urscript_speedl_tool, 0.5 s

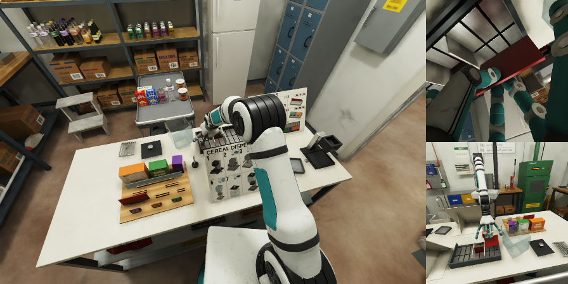R -32 733 703, -14 87 47, -22 -49 84, 1, tips 0 -6 146, 89 -29 145, 6 8 148, -5 8 147, -89 -29 145. Base. Camera 854, 0 76 65, 100 0 0

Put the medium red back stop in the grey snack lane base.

speedl(in_tool([-0.014, -0.012, 0.020, 0.01, -0.02, -0.01]), a=5)
rq_move(248)
set_thumb([0.002, 0.000, 0.001])
set_index([0.000, 0.000, 0.000])
set_middle([0.000, 0.000, 0.000])
set_ring([0.000, 0.000, 0.000])
set_little([0.000, 0.000, 0.000])
set_base([0.000, 0.000, 0.000])
